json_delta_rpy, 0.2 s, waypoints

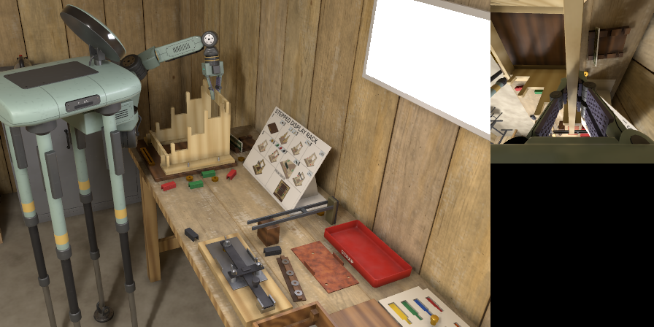R 684 -39 273, -7 -22 -97, 94 -34 1, 11. Base. Camera -683 -1547 1051, 63 60 -48, 70 -71 4

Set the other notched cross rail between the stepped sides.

{"arm": {"position": {"x": 0.0, "y": 0.0, "z": -7.0}, "rotation": {"roll": -0.8, "pitch": 0.5, "yaw": 0.0}, "grip": 0.00}, "base": {"forward": 0.0, "left": -0.1, "turn_left": 0.0}}
